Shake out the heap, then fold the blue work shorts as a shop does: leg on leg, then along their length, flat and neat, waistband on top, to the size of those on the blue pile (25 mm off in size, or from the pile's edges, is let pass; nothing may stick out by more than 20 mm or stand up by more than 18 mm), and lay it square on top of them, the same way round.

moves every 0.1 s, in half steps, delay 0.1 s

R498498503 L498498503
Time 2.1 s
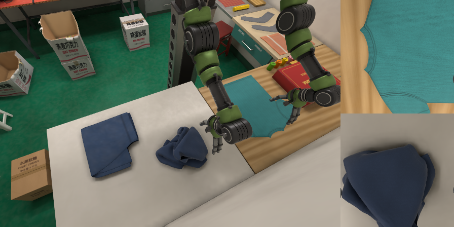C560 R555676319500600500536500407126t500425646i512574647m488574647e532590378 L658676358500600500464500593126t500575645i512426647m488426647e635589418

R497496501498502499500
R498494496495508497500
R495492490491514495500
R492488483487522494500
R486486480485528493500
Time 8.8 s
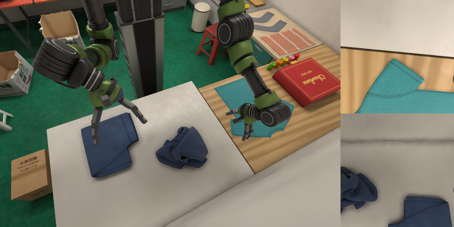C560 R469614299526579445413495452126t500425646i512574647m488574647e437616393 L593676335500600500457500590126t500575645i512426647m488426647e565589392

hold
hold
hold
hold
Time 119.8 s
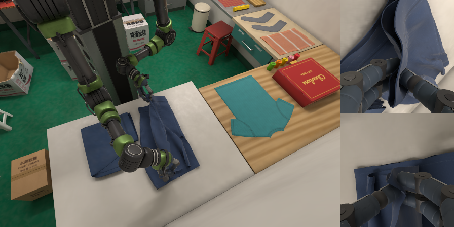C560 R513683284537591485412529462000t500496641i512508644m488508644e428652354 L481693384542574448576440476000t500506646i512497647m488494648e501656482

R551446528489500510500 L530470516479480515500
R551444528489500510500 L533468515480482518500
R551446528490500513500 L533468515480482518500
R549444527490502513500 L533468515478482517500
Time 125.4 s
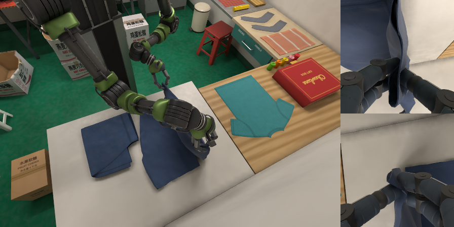C560 R542653298530592474410518460000t500496641i512508644m488508644e447644352 L499678393538565434592473527000t500506646i512497647m488494648e506649499

R455544477509500489500 L470526488515514483500
R454546479509500489500 L470526488515514483500
R455546477508500486500 L470526488517514484500
R454546479507498488500 L470526488517512484500
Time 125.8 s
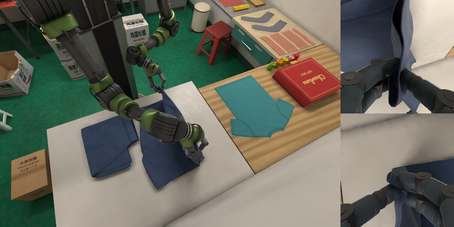C560 R535661294536591478411526461000t500496641i512508644m488508644e440648353 L495683390540567437591462517000t500506646i512497647m488494648e506651493

R454546479507498488500 L470526488517514484500
R456546480509498489500 L470526488515514483500
R457546478509500489500 L470526488515514483500
R457546478509500489500 L470528488514514485500
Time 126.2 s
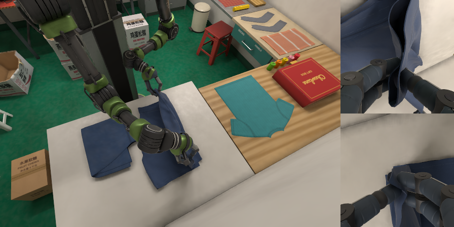C560 R528669291542589483414534462000t500496641i512508644m488508644e433651354 L490687388541569440588453506000t500506646i512497647m488494648e504653488

R455546477509500489500 L470526488516514486500
R454544479509500489500 L470526488517514484500
R454546479510498487500 L470526488517514484500
R456544480508498486500 L471526490517516484500
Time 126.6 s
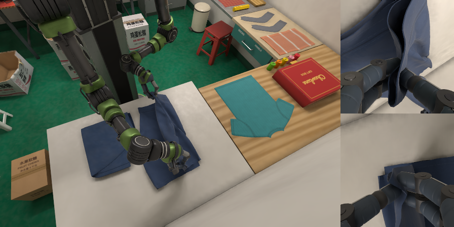C560 R520677287548587488416541464000t500496641i512508644m488508644e428652355 L485692386543570443583445495000t500506646i512497647m488494648e502655484

R457544478508498486500 L471524490517518484500
R457544478508498486500 L473522491517520484500
R455544477508498486500 L473522491519520484500
R454544479508498486500 L473522491519522484500
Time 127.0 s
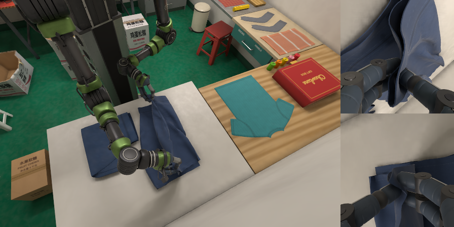C560 R513684283555583493420550465000t500497641i512508644m488508644e424653354 L480696384543572446577439480000t500506646i512497647m488494648e501656480

R454544479508500486500 L473522491519522484500
R456544480510498487500 L471522490518522485500
R457544478510498487500 L471522490518522485500
R457542478510498487500 L471522490518522485500
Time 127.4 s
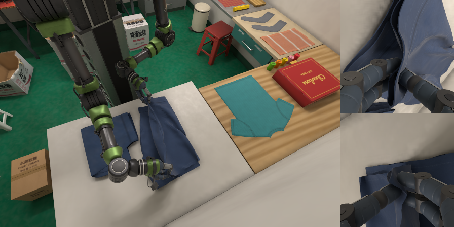C560 R506692279561579499425558467000t500497641i512508644m488508644e421653352 L476700382543574449568436464000t500506646i512497647m488494648e499657478

R457544478508498486500 L473522491519522484500
R456542480508498486500 L472522492519522484500
R456542480508498486500 L472522492519520484500
R458540481510498487500 L473520491518520485500
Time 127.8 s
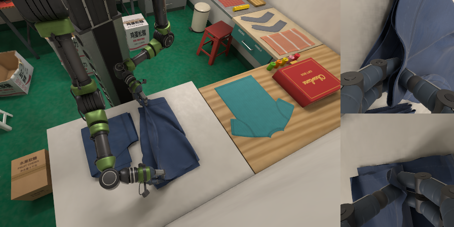C560 R499699276567574504430565470000t500497641i512508644m488508644e420651347 L471704380544576452556435449000t500506646i512497647m488494648e497657475

R462538482509500489500 L475518492514518488500
R470528484506500490500 L481514493512516491500
R477522491504500493500 L486512496510512492500
hold
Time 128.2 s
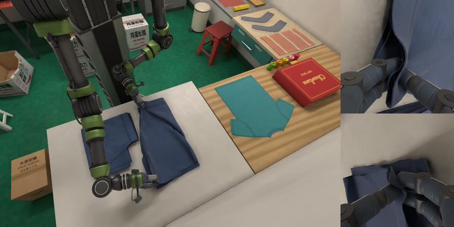C560 R494705272572569507435571473000t500497641i512508644m488508644e419648341 L468707378545577454547436439000t500506646i512497647m488494648e496658473

R493504500
L498500503
R499498502
hold
hold
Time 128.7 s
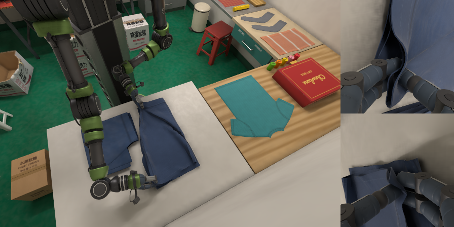C560 R493706272572569507435571473000t500497641i512508644m488508644e419648340 L467708378545577454545436438000t500506646i512497647m488494648e495658473

hold
hold
R502498504 L501498503
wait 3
L501500503
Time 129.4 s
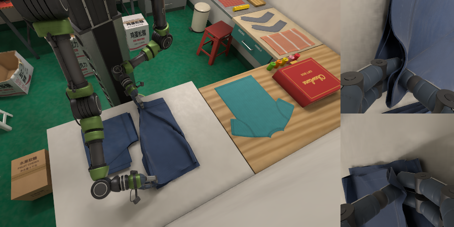C560 R493706272572569507435571473000t500497641i512508644m488508644e419648341 L468708378545577454545436438000t500506646i512497647m488494648e495658473

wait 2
R497498501
R494496499 L498498503
R490494497 L496500502501502498500
R487492494 L495500501
R484492492 L493500500501504498500
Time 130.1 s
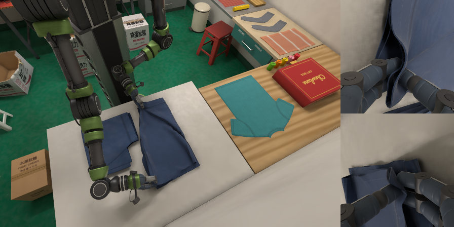C560 R492706272572569507435571473000t500497641i512508644m488508644e418648340 L467708379545577454545436437000t500506646i512497647m488494648e495658473

R480492490 L492500502
R480492490 L490500501501502498500
R480492490 L492502502501502498500
R481496493 L493502500502504497500
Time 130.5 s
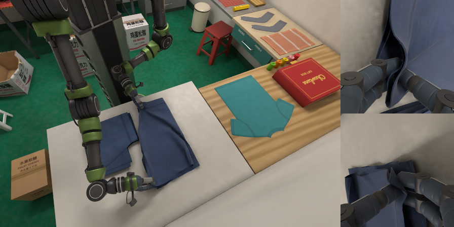C560 R489705270572569507435571473000t500497641i512508644m488508644e417648339 L466708378545576454543436436000t500506646i512497647m488494648e495658472

R481502493 L493504500
R484508495 L493506500502504497500
R488510497 L495508501501504498500
R489510498 L497508501501504498500
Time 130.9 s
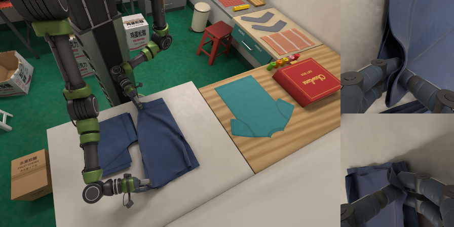C560 R486706269572569507435571473000t500497641i512508644m488508644e417647337 L465709378546576454541436435000t500506646i512497647m488494648e494658472

R493508500
L499502502501502498500
hold
R499498502
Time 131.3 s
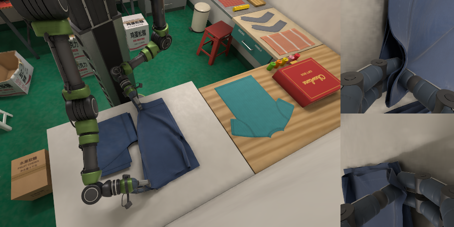C560 R485707268572569507435571473000t500497641i512508644m488508644e416646337 L465710378545576454540436434000t500506646i512497647m488494648e494658472

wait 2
Rt500516491i500484493m500486494 Lt500472482i500520487m500524486
Rt500504498i500494497m500496498 Lt500487491i500507494m500511493
Rt500489503i500506501m500507502 Lt500505498i500492499m500495498
Rt500484505i500511502m500511503 Lt500512500i500486500m500490499
Rt500482505i500512502m500512503 Lt500514501i500486501m500489500
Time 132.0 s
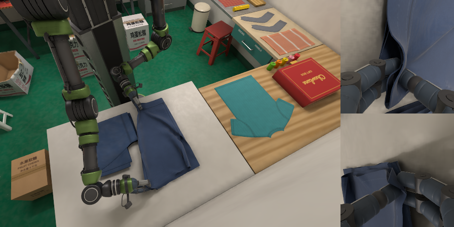C560 R485707268572569507435571473001t500492642i512510645m488510645e416646336 L465710378546576454539436434000t500508644i512493646m488492646e494658472

Rt500489503i500508502m500508502 Li500489501
Rt500496501i500503501m500503501 Lt500504501i500496501
Lt500499500m500496501
R499498502t500501500m500499500 L500500504i500501500
